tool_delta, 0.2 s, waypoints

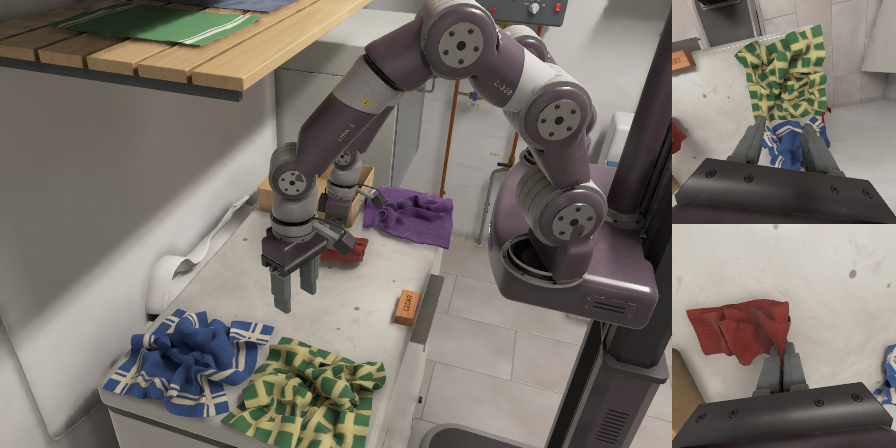R 12 739 1062, -11 99 -11, -15 -13 -98, 7. L -52 583 690, 0 100 0, -64 0 -77, 50. Base. Camera 812, 1 54 84, 100 -2 0

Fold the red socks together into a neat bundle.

R505481482488496513496 L499499499 B500500500
